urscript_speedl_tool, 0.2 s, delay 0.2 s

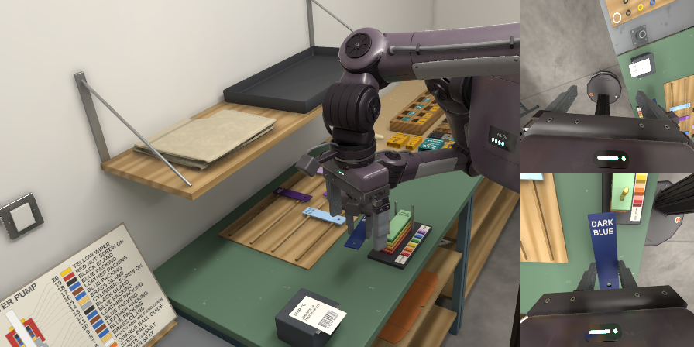R 168 761 1046, 0 100 0, 85 0 -52, 39. L 101 464 658, 0 100 0, -45 0 89, 110. Base. Camera 909, -6 47 88, 99 13 0

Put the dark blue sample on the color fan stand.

speedl(in_tool([0.000, 0.011, -0.001, 0.00, 0.00, 0.00]), a=5) # right
rq_move(187) # right
speedl(in_tool([0.000, 0.000, 0.000, 0.00, 0.00, 0.00]), a=5) # left
rq_move(0) # left
set_base([0.000, 0.000, 0.00])
